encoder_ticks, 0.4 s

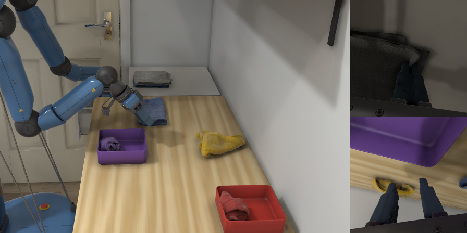R joints -5 3 124 -4 -89 -20, 551 -187 883, 62 -1 -78, -32 91 -26, 37. L joints 46 19 56 5 -80 -53, 391 515 585, -1 -12 -99, 10 99 -12, 3. Torso joints 591. Base. Camera 453 -1630 1590, 13 89 -43, 99 -12 3
1989,2088,3456,2006,1036,1818,37,2574,2268,2680,2099,1136,1443,3,591,0,0,2048

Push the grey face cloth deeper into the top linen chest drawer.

1987,2088,3456,2005,1036,1818,37,2584,2296,2632,2101,1142,1420,28,591,0,0,2048
